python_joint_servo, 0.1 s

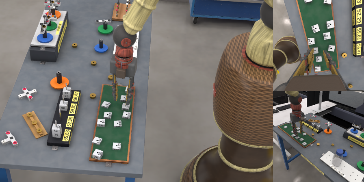R joints -10 29 27 97 0 26 -70, 567 98 65, 1 0 -100, 98 -18 1, 37. Torso joints 212. Camera 528 1379 1231, -1 -75 -66, -100 -3 4
arm.servo_j([-0.178, 0.505, 0.479, 1.696, 0.008, 0.447, -1.217])
arm.gripper.move(0.037)
torso.move(0.212)

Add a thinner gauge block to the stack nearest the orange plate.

arm.servo_j([-0.185, 0.500, 0.495, 1.715, 0.016, 0.427, -1.289])
